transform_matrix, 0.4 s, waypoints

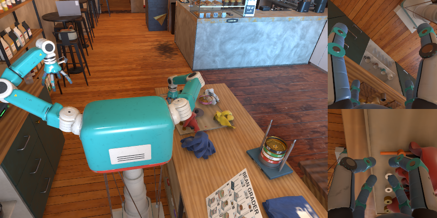R 560 -356 84, 0 0 -100, -64 -77 0, 33, tips 0 -23 123, 23 0 123, 0 23 123, -23 0 123. L 333 374 462, 0 0 -100, 0 -100 0, 126, tips 0 73 123, 73 0 123, 0 -73 123, -73 0 123. Base. Camera -832 -11 1073, 79 -16 -59, -18 -98 2
right matrix: 0.769 -0.639 -0.002 0.560 -0.639 -0.769 -0.001 -0.356 -0.001 0.002 -1.000 0.084; gripper: 0.033; thumb: 0.000 -0.023 0.123; index: 0.023 0.000 0.123; middle: 0.000 0.023 0.123; ring: -0.023 0.000 0.123
left matrix: 1.000 0.001 0.001 0.333 0.001 -1.000 -0.003 0.374 0.001 0.003 -1.000 0.462; gripper: 0.126; thumb: 0.000 0.073 0.123; index: 0.073 0.000 0.123; middle: 0.000 -0.073 0.123; ring: -0.073 0.000 0.123
base: 0.000 0.000 0.000

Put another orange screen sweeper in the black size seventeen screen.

right matrix: 0.768 -0.640 0.000 0.567 -0.640 -0.768 0.000 -0.398 0.000 0.000 -1.000 0.043
left matrix: 1.000 0.000 0.000 0.334 0.000 -1.000 0.000 0.374 0.000 0.000 -1.000 0.462
base: -0.001 0.000 0.000
